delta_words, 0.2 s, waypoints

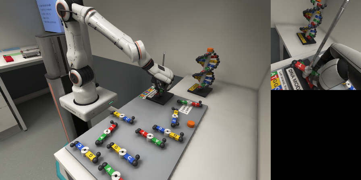R 149 393 711, 5 97 23, 100 -4 -6, 3, tips 23 49 176, 23 82 177, 10 64 89, -14 61 80, -31 59 72. Base. Camera 1373, 0 48 88, 100 1 0

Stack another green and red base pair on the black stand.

R down 1 near 1 tipaway 0 close 3t501517495i503484495m500500500r500500500l501500501 B500500500
